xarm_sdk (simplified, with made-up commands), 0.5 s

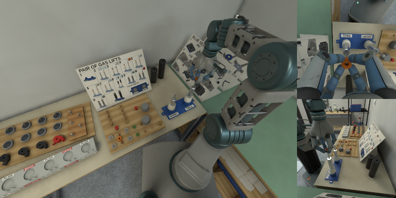R 491 -93 263, -1 0 -100, 25 97 0, 20, tips 0 -20 157, 20 0 157, 0 20 157, -20 0 157. Base. Head 1 57. Camera 10 164 788, 55 1 -84, 2 -100 0
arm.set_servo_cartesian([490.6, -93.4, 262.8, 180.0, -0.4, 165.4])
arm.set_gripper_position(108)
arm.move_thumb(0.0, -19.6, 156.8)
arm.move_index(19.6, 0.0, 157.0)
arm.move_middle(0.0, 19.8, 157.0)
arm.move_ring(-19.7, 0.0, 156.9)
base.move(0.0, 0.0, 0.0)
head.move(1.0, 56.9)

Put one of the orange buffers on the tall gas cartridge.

arm.set_servo_cartesian([490.3, -93.3, 219.6, 179.9, -0.2, 165.4])
arm.set_gripper_position(31)
arm.move_thumb(0.0, -13.4, 154.2)
arm.move_index(9.8, 0.0, 152.4)
arm.move_middle(0.0, 9.2, 151.8)
arm.move_ring(-10.0, 0.0, 152.3)
head.move(0.9, 56.9)
